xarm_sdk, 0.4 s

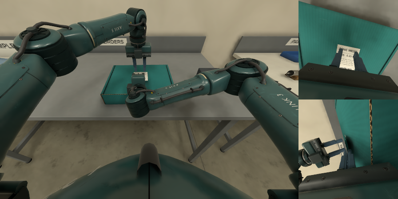R 517 44 84, 97 5 -24, -24 -1 -97, 0. L 606 47 94, 6 0 -100, 3 -100 0, 34. Base. Head 0 45. Camera 110 0 363, 71 0 -71, 0 -100 0
right.set_servo_cartesian([517.5, 44.3, 84.3, -104.1, 0.3, -87.0])
right.set_gripper_position(0)
left.set_servo_cartesian([606.5, 47.5, 94.3, 179.8, -3.7, 1.8])
left.set_gripper_position(265)
base.move(0.0, 0.0, 0.0)
head.move(0.0, 45.1)

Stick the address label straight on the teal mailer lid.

right.set_servo_cartesian([517.6, 44.3, 84.6, -104.1, 0.3, -87.0])
left.set_servo_cartesian([603.3, 47.1, 76.1, 179.8, -3.7, 1.8])
